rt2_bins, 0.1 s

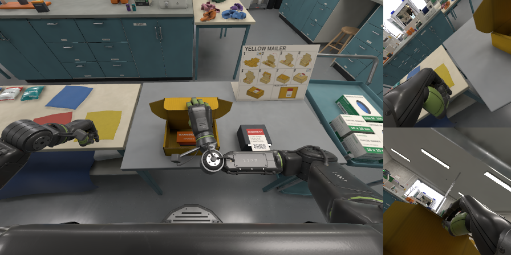R 473 6 1031, 87 21 -44, 43 9 90, 0, tips 15 41 123, 21 56 125, 4 56 124, -13 55 122, -28 53 109. L 387 379 939, 0 -1 -100, -100 0 0, 0, tips 21 -44 80, 17 -48 124, 6 -43 74, -10 -40 66, -22 -38 60. Base. Head 0 54. Camera 94 2 1430, 59 0 -81, 0 -100 0

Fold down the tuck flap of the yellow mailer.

0 130 128 123 129 124 128 255 127 125 129 128 130 129 128 129 129 128 129 128 128 128 128 128 128 128 128 128 128 255 128 128 128 128 128 128 128 128 128 128 128 128 128 128 128 128 128 128 128 128
